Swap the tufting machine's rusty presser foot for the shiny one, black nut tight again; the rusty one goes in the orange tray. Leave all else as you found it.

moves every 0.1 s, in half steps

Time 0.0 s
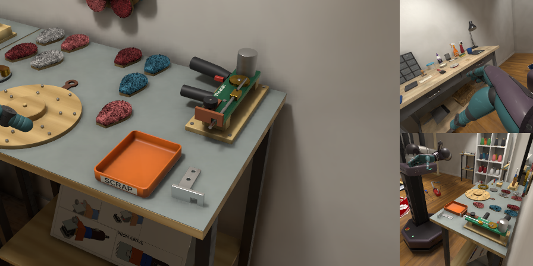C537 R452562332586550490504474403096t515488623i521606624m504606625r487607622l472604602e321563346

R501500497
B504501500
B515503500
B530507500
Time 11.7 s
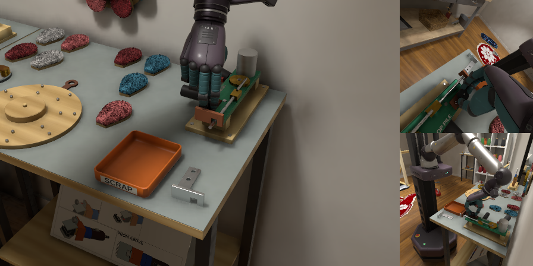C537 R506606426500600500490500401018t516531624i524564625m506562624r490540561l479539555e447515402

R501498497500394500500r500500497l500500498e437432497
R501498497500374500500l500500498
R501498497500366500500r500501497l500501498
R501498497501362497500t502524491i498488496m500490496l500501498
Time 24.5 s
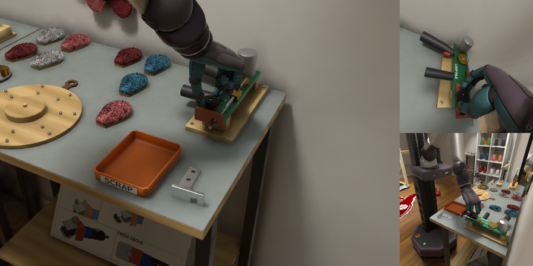C537 R506605425500600500579500561030t515524624i523569625m507570626r490540566l478539559e434486387

R500500500499536498500
R497502499500532500500e544482453
R500498500500532500500
R503494501502534499500e545486455
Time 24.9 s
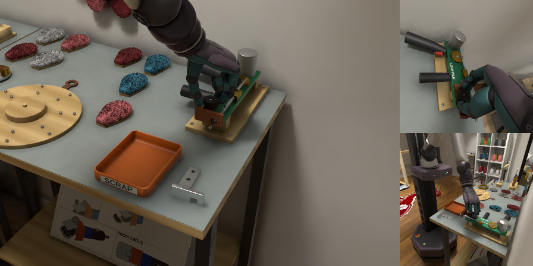C537 R506605425500600501590500544030t515524624i523569625m507570626r490540566l478539559e438483382

R503494501500544500500
R500498500500574500500
R502500499500604500500
R498500497498626501500
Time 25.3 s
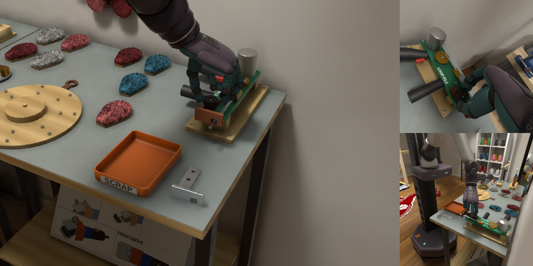C537 R507605426500600501600500500030t515524624i523569625m507570626r490540566l478539559e440484381

R496502498498634501500
R494500499498636501500t501500500e520564554
R496500498498636501500
R499500498500636500500
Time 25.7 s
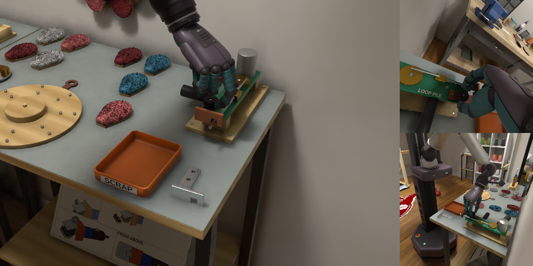C537 R506605425500600500570500429030t515524624i523569625m507570626r490540566l478539559e442493390

R501500497500636500500
R501500497500636500500
R501500497501636502500e571596519
R503500498501636502500
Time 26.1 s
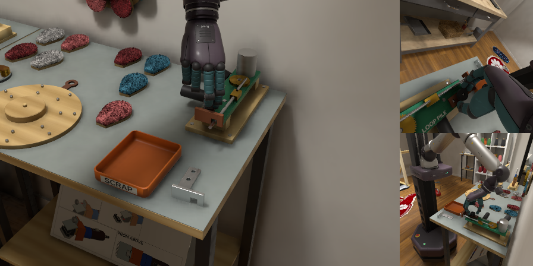C537 R505605426500600500499500400030t515524624i523569625m507570626r490540566l478539559e450508396

R503500498501622502500
R502500496498582501500m499500500
hold
R501500497500512500500
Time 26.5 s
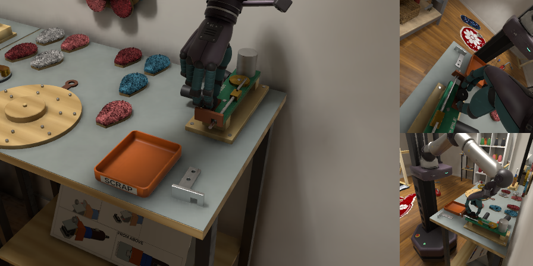C537 R506605426500600500455499411030t515524624i523569625m506570626r490540566l478539559e459518395

hold
hold
hold
R501498497
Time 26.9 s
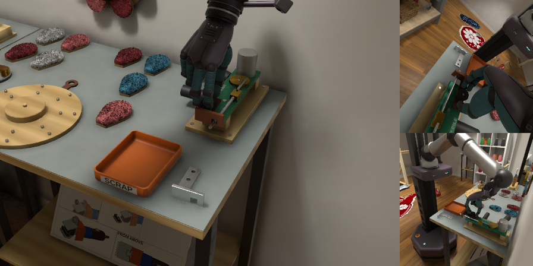C537 R506606425500600500454500411030t515524624i523569625m506570626r490540566l478539559e459518395

Rt500505500i500496501m501494500
R501500497500496500500i500496500
R499500498500490500500t500505500i500495500m500494500
R499500498500484500500t500504500i500494500m500499500
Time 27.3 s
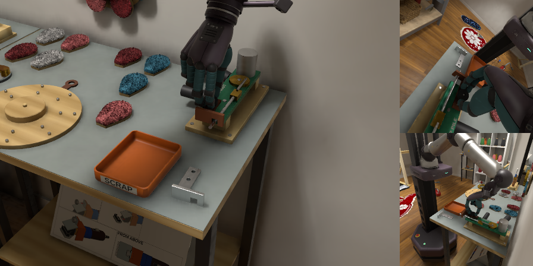C537 R506606425500600500457500410022t515528625i524565625m506565626r490540566l478539559e459518395

R499500498500470500500t500499500m500500499
R499500498502434499500t500504499i500498499m500496498l501500500
R499500498502398499500t500510497i499497498m499493497r500500497l501500498e450440508
R499498498502374499500t500514496i499496498m499492498
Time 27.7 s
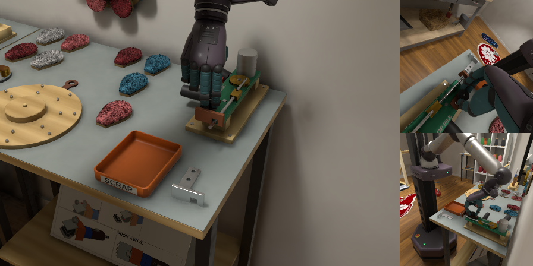C537 R506606425500600501495501400019t516530624i524564625m506564625r490540564l479539558e454512396

R499496498499366498500t500515496i499494498r500500497l501500497
R499496498499364498500t500516495i499493498m500492497r500500497
R499496498499364498500r500500497l501501498e449414464
R499496498499364498500r500500497l500500498
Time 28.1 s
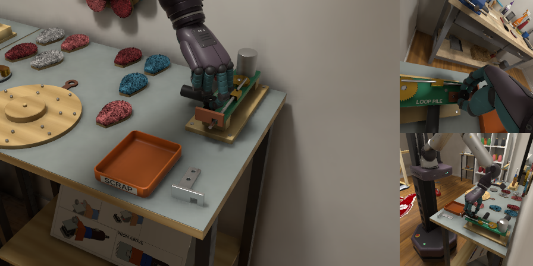C537 R506606426500600500568500426018t516530624i523563625m506563625r490540561l479540555e444498393

R499496498499364498500r500500497l500500498
R501496497502364499500
R501496497502364499500r500501497l500501498e490446447
R501496497502364499500
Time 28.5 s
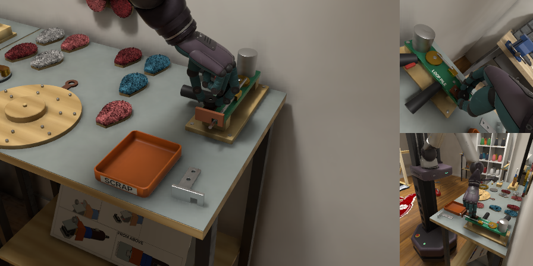C537 R506606426500600500600500497018t516529624i523562625m506563625r490540558l479540553e439486384

R501498497502370499500
R500498496501388502500t499517495m500493498r500501499l500501499
R500498496501404502500e463518542
R501496497500416500500
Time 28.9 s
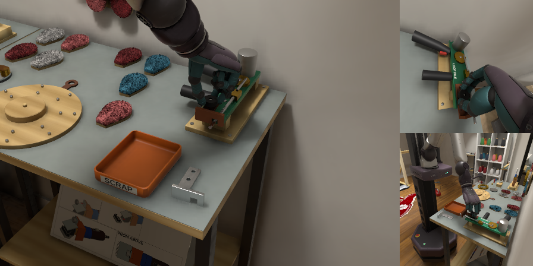C537 R506606425499600499581501559018t516530624i523563625m506564625r490541557l478541552e436484384

R502496499502406499500m500492497r499501499l500501499
R502496499502390499500
R503496498503374501500t499511497i500496499m500493498r499502499
R503496498503366501500t499512496
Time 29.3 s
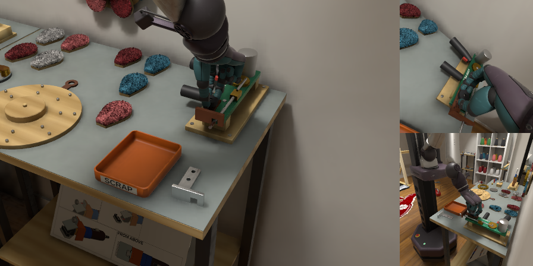C537 R506606425500600499529501596019t515529624i524562625m506563626r490543556l478542551e442488385

R503496498503364501500t499515495i499495498m500493497r500501500
R502498499503366501500t500517494m500492496
R503498501501366502500m500492497
R503496501501366502500e558586525
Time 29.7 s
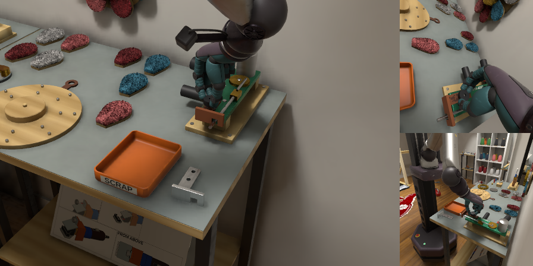C537 R506606425500600500452500588018t515530624i523562625m506563625r490543556l478542551e454498385

R503496501500364500500
R501496502500364500500
R501496502500364500500
R501496502500366500500
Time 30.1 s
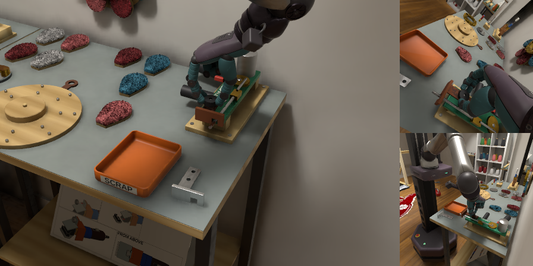C537 R506606425500600500404500527018t516530624i523563625m506564626r490543556l478542551e461512390

R499496503500366500500
R499496503500368500500
R498496501500400500500
R498496501500442500500
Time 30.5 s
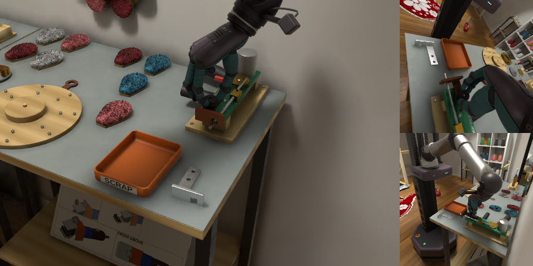C537 R506606425500600500409500459018t516530624i523563625m506564626r490543556l478542551e460523396

hold
hold
hold
R498498501500510500500t499514496m500493497
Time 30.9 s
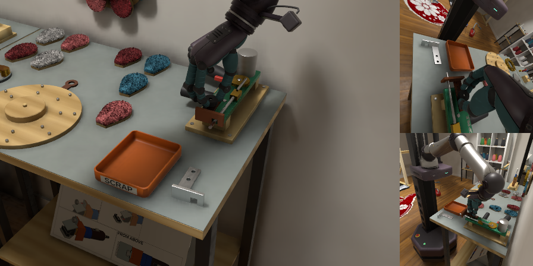C537 R506606425500600500411500455018t516530624i523562625m506563626r490543556l478542551e460524397

R498498501500526500500t499506499i500498500m500497499
R498496501502564499500t500499500i500501500m500501500
R498496501502598499500t500498500i500503500m500503500e518460465
R498496501502624499500t501496500i500505500m500504500
